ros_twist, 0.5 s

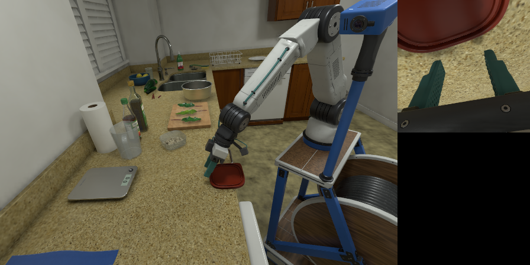R 443 614 952, 26 39 -88, -68 72 12, 51. Camera 40 997 1435, 65 -57 -50, -69 -72 -8

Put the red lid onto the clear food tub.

twist: {linear: {x: -0.020, y: -0.086, z: 0.071}, angular: {x: 0.86, y: 0.28, z: -0.20}}
gripper: {position: 0.036}
